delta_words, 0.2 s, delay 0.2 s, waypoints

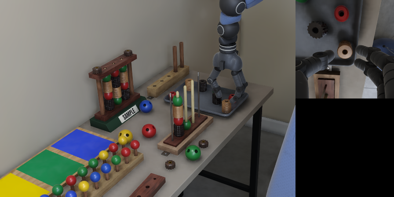R 247 765 1466, -1 100 0, 82 1 -58, 41, tips 0 -32 177, 15 31 178, -15 31 179. Base. Camera 840, -3 46 89, 100 7 0

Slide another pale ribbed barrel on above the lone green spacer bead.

R down 15 tipaway 0 close 1t500500500i500500500m500500500 B499501501
